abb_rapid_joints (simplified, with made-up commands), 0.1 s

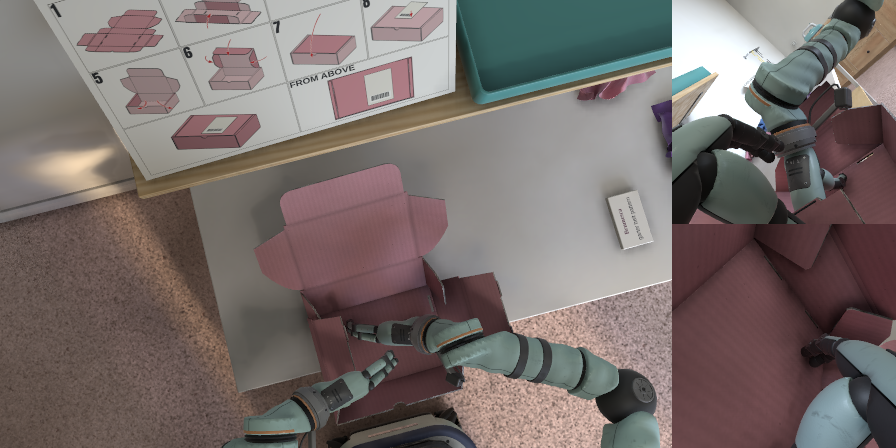R joints 65 39 -48 100 83 -72 1, 551 -25 -3, 19 -3 -98, 22 98 1, 81, tips 13 -31 89, 18 110 90, 4 111 91. L joints 55 45 -24 118 99 -72 8, 496 39 131, 12 -38 -92, -27 88 -40, 81, tips 13 8 104, 18 -89 104, 4 -90 105. Torso joints 131. Base. Camera 647 51 1184, 9 -2 -100, -25 -97 0
T_ROB_R: MoveAbsJ [65.4,39.2,-47.9,99.5,82.7,-72.5,1.2], v10, fine, tool0;
T_ROB_R: g_MoveTo 80.6;
T_ROB_R: Set_thumb [13.1,-31.4,88.7];
T_ROB_R: Set_index [17.8,110.2,89.6];
T_ROB_R: Set_middle [3.7,110.7,90.6];
T_ROB_L: MoveAbsJ [54.7,44.6,-23.9,118.2,98.7,-72.4,8.2], v10, fine, tool0;
T_ROB_L: g_MoveTo 80.6;
T_ROB_L: Set_thumb [13.1,8.5,103.7];
T_ROB_L: Set_index [18.2,-89.4,104.1];
T_ROB_L: Set_middle [3.6,-89.5,104.8];
Set_torso [131.0];
Set_base [0.0,0.0,0.0];

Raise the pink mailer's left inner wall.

T_ROB_R: MoveAbsJ [65.2,38.9,-48.3,98.9,82.3,-72.5,1.1], v40, fine, tool0;
T_ROB_R: Set_thumb [15.2,-30.4,89.7];
T_ROB_R: Set_index [18.7,108.4,91.0];
T_ROB_R: Set_middle [4.7,105.1,94.0];
T_ROB_L: MoveAbsJ [55.1,47.6,-23.0,118.1,102.8,-74.0,7.5], v150, fine, tool0;
T_ROB_L: Set_thumb [13.5,9.0,104.1];
T_ROB_L: Set_index [18.2,-89.6,104.3];
T_ROB_L: Set_middle [3.6,-89.3,104.8];
Set_base [0.1,-0.1,0.0];
